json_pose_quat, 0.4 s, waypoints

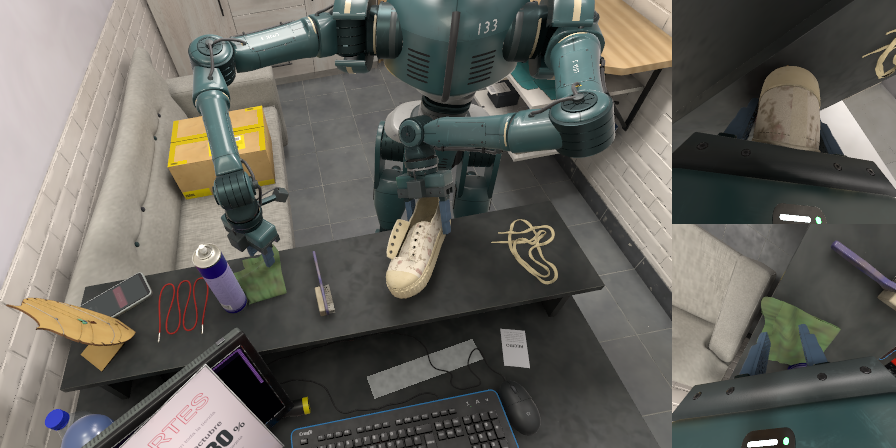R 503 -357 46, 0 -1 -100, 43 90 0, 41. L 380 -4 45, 58 23 -78, 25 87 43, 66. Base. Camera 951 -30 785, -59 -19 -79, -20 98 -9
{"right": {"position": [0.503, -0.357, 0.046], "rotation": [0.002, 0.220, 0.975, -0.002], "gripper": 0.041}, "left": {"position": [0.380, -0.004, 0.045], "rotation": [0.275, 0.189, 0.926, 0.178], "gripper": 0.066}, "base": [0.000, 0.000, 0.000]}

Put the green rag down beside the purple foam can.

{"right": {"position": [0.482, -0.391, 0.079], "rotation": [0.007, 0.413, 0.910, 0.018], "gripper": 0.014}, "left": {"position": [0.387, 0.006, 0.038], "rotation": [0.250, 0.101, 0.961, 0.063], "gripper": 0.056}}
